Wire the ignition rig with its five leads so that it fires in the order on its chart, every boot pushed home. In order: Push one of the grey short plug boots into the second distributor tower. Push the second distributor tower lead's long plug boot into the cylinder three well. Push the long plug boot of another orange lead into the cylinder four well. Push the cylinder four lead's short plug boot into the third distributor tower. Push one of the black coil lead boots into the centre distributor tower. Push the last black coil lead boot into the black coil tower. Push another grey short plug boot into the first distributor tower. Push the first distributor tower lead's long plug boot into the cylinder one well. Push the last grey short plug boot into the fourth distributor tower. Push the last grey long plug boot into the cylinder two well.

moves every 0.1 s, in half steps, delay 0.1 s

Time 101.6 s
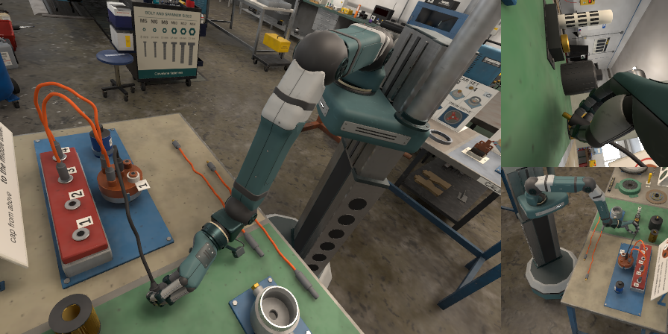C539 R483635306428564472494455411013t515532624i521560625m504559625e541530374

R530420574509500511500
R536440593513500514500
R533452606515502513500
R526456611515504513500
R515460614515506513500
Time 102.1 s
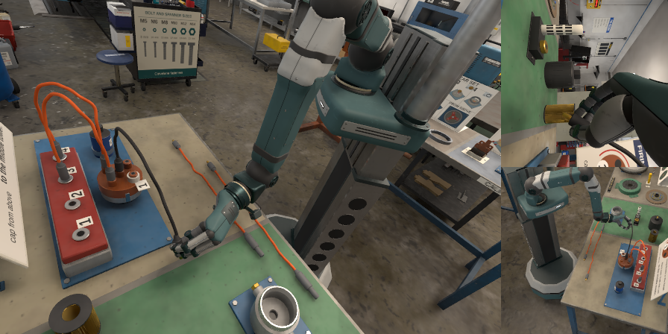C539 R491618325423559477498463407013t515532624i521560625m504559625e541508379

R505464618515510513500
R493466619514512511500
R487468619513516510500
R478472619513518510500t504522492
R473476619513520510500
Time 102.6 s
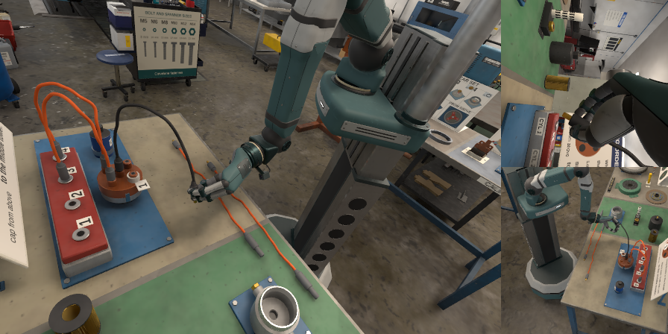C539 R492608354416553491494474404013t514532624i521560625m504559625e538496389

R464480618515520509500
R457484617515522509500
R449488614515522509500
R441490611517524508500
R433492608516524506500
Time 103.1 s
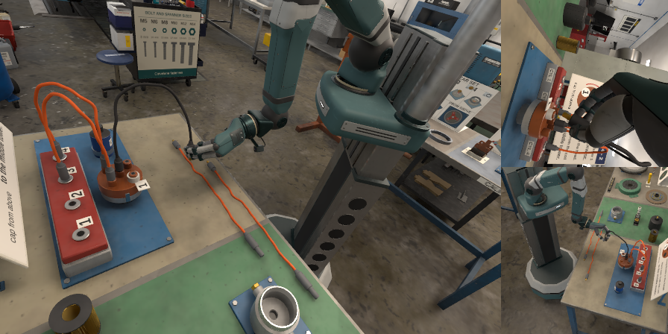C539 R483603383412546512478484404013t515532624i521560625m504559625e531491404

R428492601513524505500
R422490597511522504500
R415490590510522502500
R404492579510518502500
R395494563509516500500
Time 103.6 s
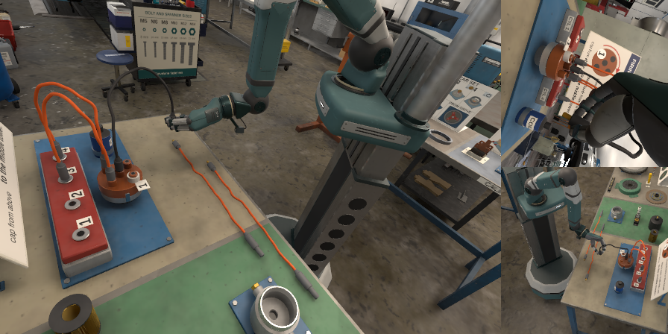C539 R465600408415540534460494408013t515532624i521560625m504559625e525489419

R386496539507510501500
R382498519504506500500
R378500501504504500500
R381502488
R395514474502498499500
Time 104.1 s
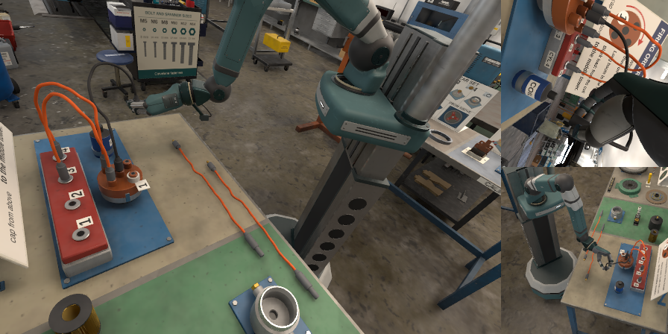C539 R436599418418537544452499412013t515532624i521560625m504559625e521494426

R414524463502496499500
R439528459500496500500
R461524465498496501500
R483516475
R494506487500498500500
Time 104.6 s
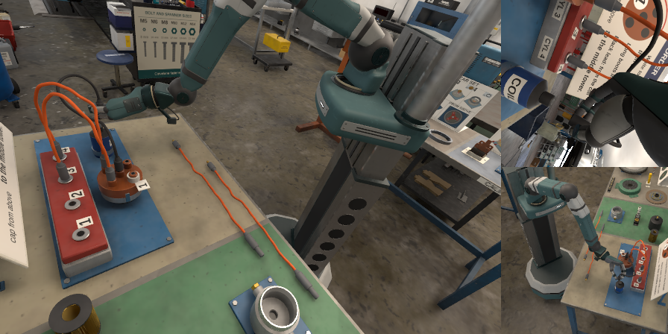C539 R415605411417536543454500411013t515532624i521560625m504559625e515506424

hold
hold
hold
hold
hold
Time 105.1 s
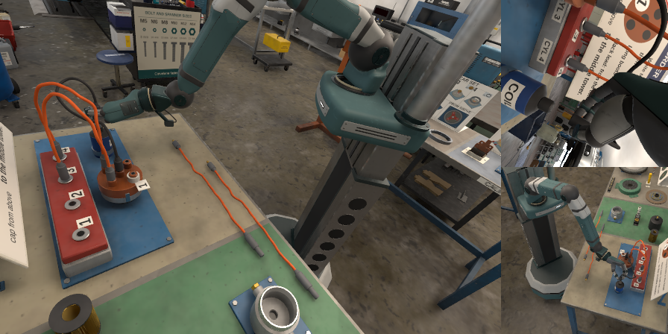C539 R415605409417536542455500411013t515532624i521560625m504559625e515507423

hold
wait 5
R497514499509498496500
R494526496514496492500
R494524496512496493500
R497516499
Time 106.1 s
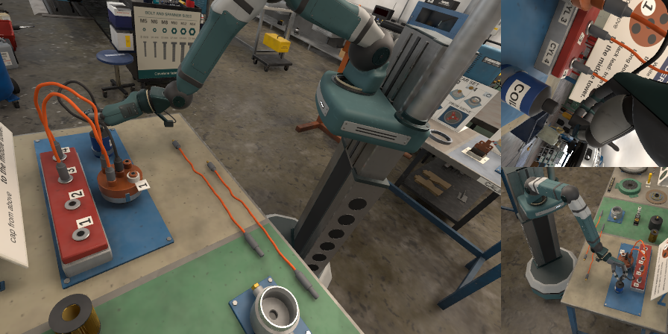C539 R414608409417536542456505410013t515532624i521560625m504559625e515509423

R500512500
R500512500
R500508500
hold
Rt505523492i499486495m501491496
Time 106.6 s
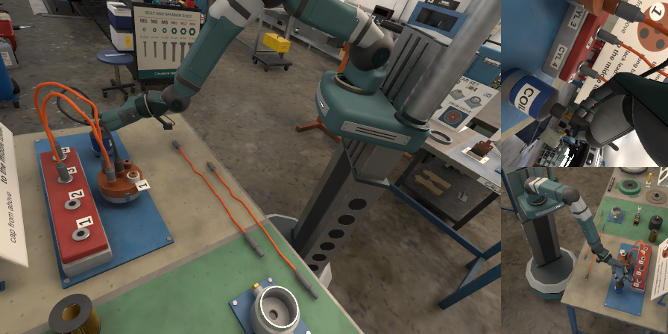C539 R414611409417537543457508410013t514531624i521559625m504559626e514511423

hold
Rt506527489i499483493m500490495
R501508502t506534485i499478491m500487494
R502514504t506535484i498478490
R503522507t506536483i494477489m501486493
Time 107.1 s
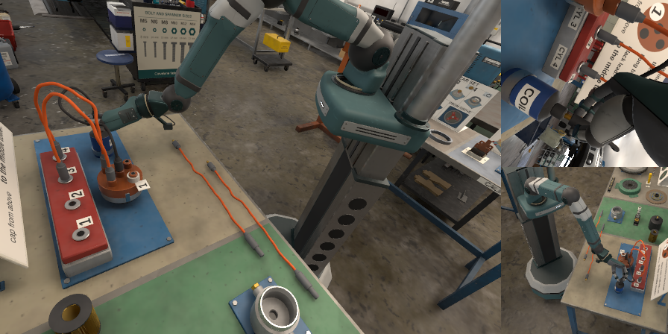C539 R414611408417536543457508410012t515532624i525559625m504559625e514511423

R504526514499502498500
R505532515t509536483
R503534516501502497500t507534484i494478490m502487494
R500534515
R498532512
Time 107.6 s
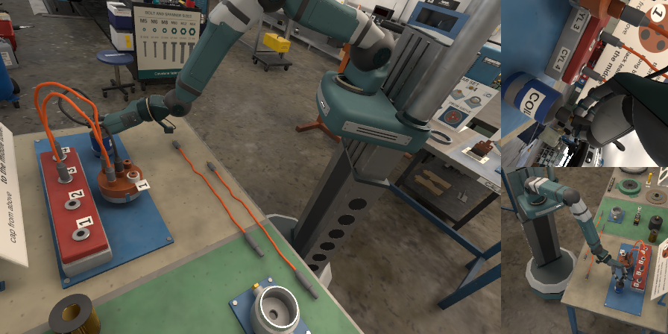C539 R414613408417536543457506410011t511533624i525559625m503560626e513514422

hold
hold
R502530514
R501532517
R504532518
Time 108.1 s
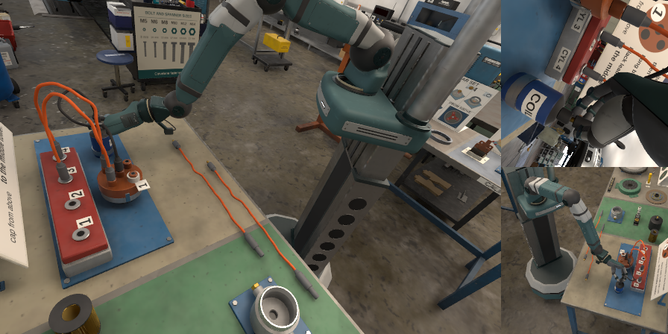C539 R414614408417536542456505410011t509533623i527558625m505560626e513515423

R504534518
R501534517
R500534515
R499534513
hold
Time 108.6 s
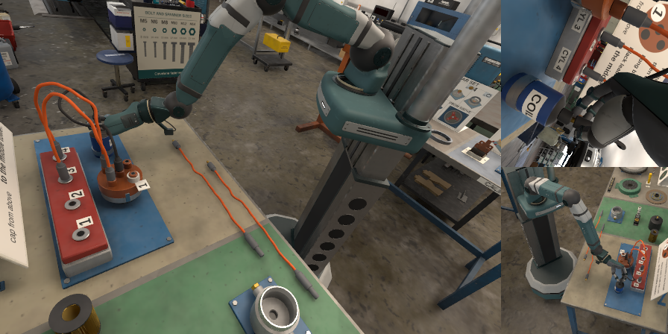C539 R414614408417535542456505410011t507533623i527558625m505560626e513515422

hold
R500520509503500497500t509526491i493482493m500489495
R501510506501500497500t503509498i497494499m500496499
R499502503500500500500t500499500i501501500m500501500
R499496503501500502500t501497500i503503500m501503500
R497492503501500506500t501496499i502504499m501505499
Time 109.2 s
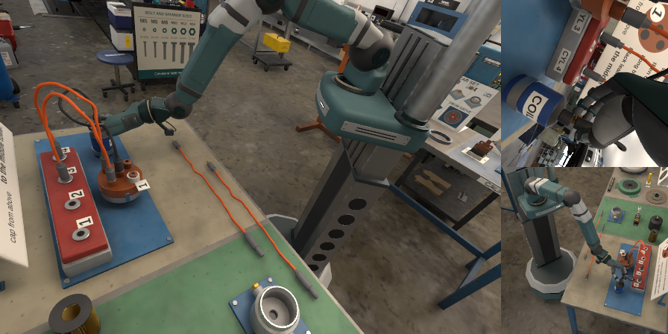C539 R415615408417536542456505410015t506531623i526560626m504562627e513514422

R497492503500500509500t505496500i500505499m500505498
R499492503498500512500t507497501i497504500m499502499
R499494503498500512500t506500501
Rt504501501i497500500
R498498501499500503500i498499500
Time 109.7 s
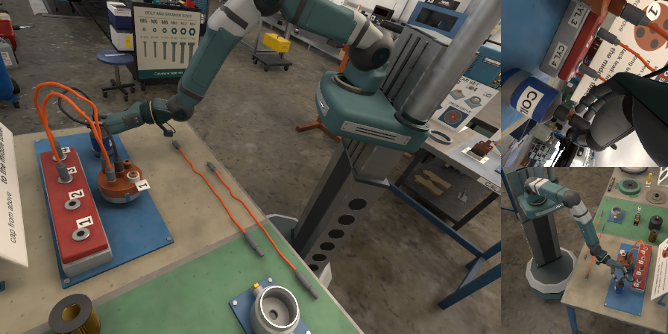C539 R414612409414529542456500410024t513527624i524566625m504566626e513516422

R499500503i498499500
R501500502t501501500
Rt501505500i499495500m500494500
hold
Rt501504500i500495500m500494500
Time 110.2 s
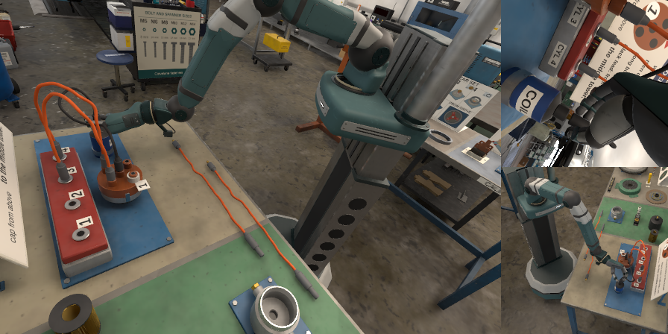C539 R414612409414529542456500410017t515530624i521563625m504563626e513516423

Rt500501500i500499500m500499500
Rt501510497i500494498m500497498
Rt502520494i499489496m500494497
Rt503525490i499485494m501491496
hold
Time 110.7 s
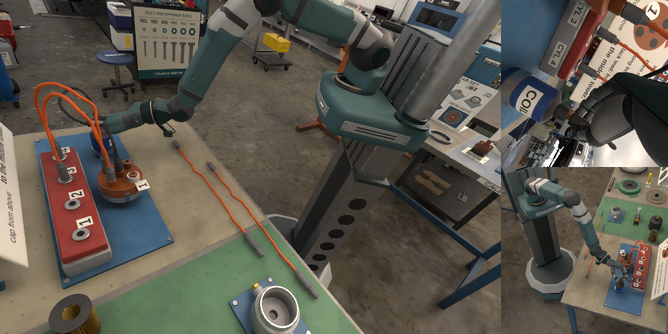C539 R414612409414529542456500410014t515532624i521560625m504561625e513516422

Rt503524491i499484494m500490496
hold
hold
hold
R501500502t504533486i500480492m501489495
R502502504t504534484i500478490m501488494
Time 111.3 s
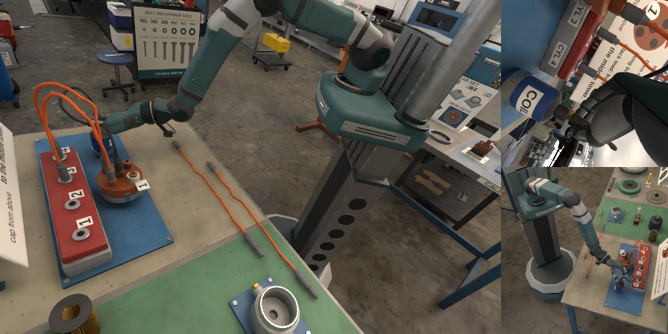C539 R414612409414529542456500410013t515532624i520560625m503560625e513516422

R503510507t504534484
R504520509500502500500t504534484
R505528511
R506534513
R503532512
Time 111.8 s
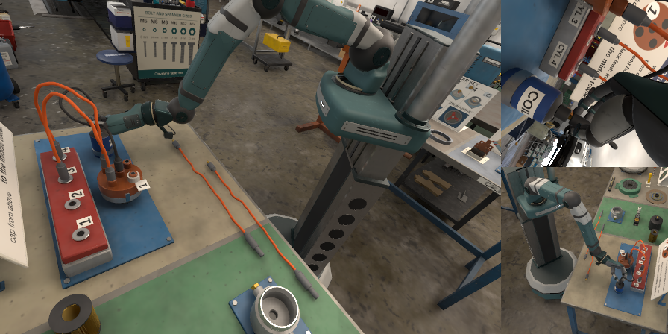C539 R414613409414528542456499410012t514534624i524560625m503561626e512517423

R502524510
R501524508
hold
hold
R501514506501500497500t503518494i497488496m501493497
R502506504t501500500i500499500m500499500
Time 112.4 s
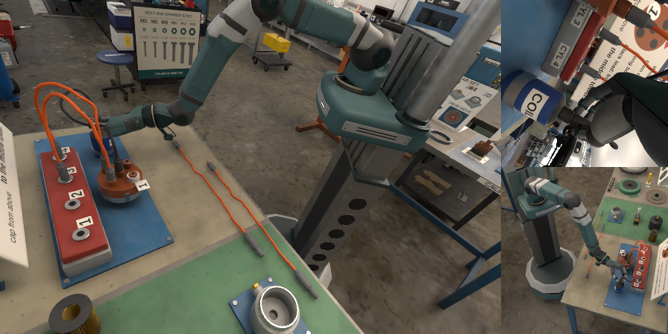C539 R415614409413527542456498410012t513534624i524560625m503562626e512519423

R501502502502500499500t500498500i501502500m500502500
R502498499500500500500t500496500i501504500m500504500
R513494494500498500500t501492500i500507500m500507500
R532492488499498498500i499507499m501506499
R569490488490498491500t502496500i498504499m501503499
